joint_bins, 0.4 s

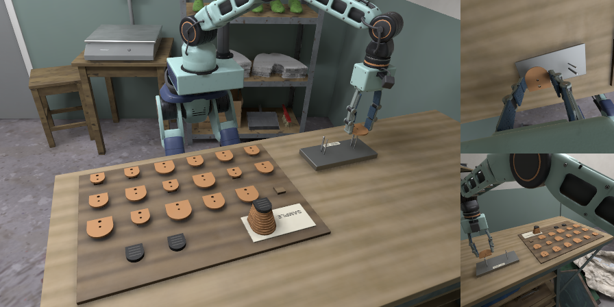R joints -32 54 -1 52 1 74 30, 593 340 929, 0 0 -100, 1 -100 0, 59. Torso joints 314. Base. Camera 1287 -323 1407, -78 29 -56, 33 94 2

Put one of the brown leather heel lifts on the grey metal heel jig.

126 130 128 127 128 127 130 94 128 128 128 128
